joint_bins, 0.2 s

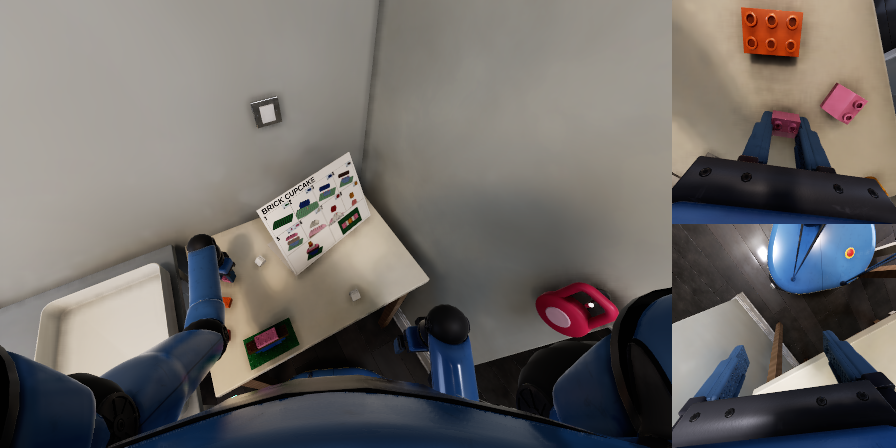R joints 4 -35 142 0 -107 -4, 216 -224 169, 0 0 -100, 0 100 0, 94. L joints 20 19 63 0 -82 -35, 514 376 17, 0 0 -100, 26 97 0, 31. Torso joints 729. Base. Camera 102 -4 904, 58 -3 -82, -6 -100 0

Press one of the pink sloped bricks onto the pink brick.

128 128 128 128 128 128 255 127 121 153 128 110 126 0 128 128 128 128
